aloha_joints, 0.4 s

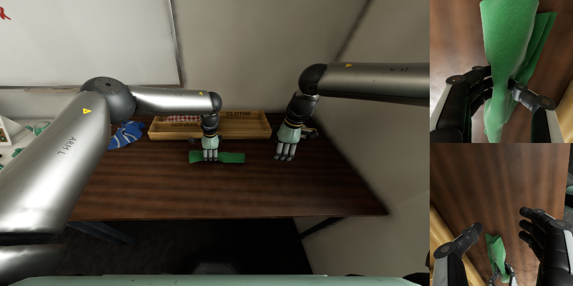R joints 120 43 -123 103 -74 19 -25, 534 -271 154, 0 1 -100, -99 16 0, 60, tips 0 -40 145, 23 38 146, 0 38 147, -23 37 147. L joints 101 4 -118 72 -67 18 -20, 597 20 51, 1 0 -100, 100 1 1, 17, tips 0 17 143, 23 -17 146, 0 -18 146, -23 -18 146. Torso joints 688. Base. Head 0 46. Camera 137 -2 615, 69 0 -72, 0 -100 0
[1.759, 0.066, -2.056, 1.253, -1.171, 0.313, -0.351, 0.13, 0.000, 0.017, 0.143, 0.023, -0.017, 0.146, 0.000, -0.018, 0.146, -0.023, -0.018, 0.146, 2.101, 0.752, -2.144, 1.799, -1.286, 0.329, -0.430, 0.48, 0.000, -0.040, 0.145, 0.023, 0.038, 0.146, 0.000, 0.038, 0.147, -0.023, 0.037, 0.147, 0.688, 0.000, 0.000, 0.000, 0.000, 0.799]

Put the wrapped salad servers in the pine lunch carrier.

[1.802, 0.076, -2.038, 1.260, -1.205, 0.346, -0.363, 0.02, 0.000, 0.009, 0.140, 0.023, -0.013, 0.145, 0.000, -0.013, 0.144, -0.023, -0.012, 0.145, 2.101, 0.752, -2.144, 1.800, -1.286, 0.329, -0.429, 0.47, 0.000, -0.041, 0.145, 0.023, 0.038, 0.146, 0.000, 0.038, 0.147, -0.023, 0.037, 0.147, 0.688, 0.000, 0.000, 0.000, 0.000, 0.799]
